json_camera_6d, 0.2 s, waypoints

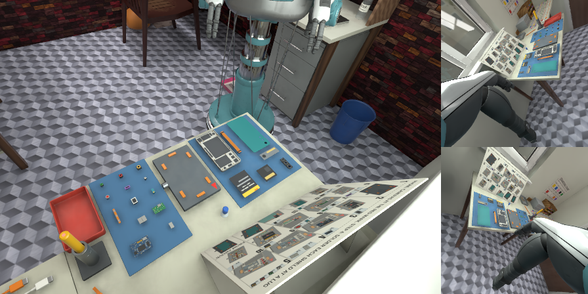R -20 -409 823, -9 63 77, -11 77 -63, 96, tips 15 -12 123, 21 106 124, 4 106 125. L 303 -366 836, -9 63 77, 11 -77 63, 96, tips 15 12 123, 21 -106 124, 4 -106 125. Base. Camera 641, 9 -63 -77
{"right": {"position": [-0.020, -0.409, 0.823], "rotation": [0.990, 0.138, 0.001, -0.106, 0.767, -0.633], "gripper": 0.096, "thumb": [0.015, -0.012, 0.123], "index": [0.021, 0.106, 0.124], "middle": [0.004, 0.106, 0.125]}, "left": {"position": [0.303, -0.366, 0.836], "rotation": [-0.990, -0.138, -0.001, 0.106, -0.766, 0.634], "gripper": 0.096, "thumb": [0.015, 0.012, 0.123], "index": [0.021, -0.106, 0.124], "middle": [0.004, -0.106, 0.125]}, "base": [0.000, 0.000, 0.000]}

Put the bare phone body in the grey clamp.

{"right": {"position": [-0.020, -0.408, 0.823], "rotation": [0.991, 0.137, 0.000, -0.106, 0.767, -0.633], "gripper": 0.096, "thumb": [0.015, -0.012, 0.123], "index": [0.021, 0.106, 0.124], "middle": [0.004, 0.106, 0.125]}, "left": {"position": [0.303, -0.365, 0.836], "rotation": [-0.991, -0.137, 0.000, 0.106, -0.767, 0.633], "gripper": 0.096, "thumb": [0.015, 0.012, 0.123], "index": [0.021, -0.106, 0.124], "middle": [0.004, -0.106, 0.125]}, "base": [0.027, -0.050, 0.064]}
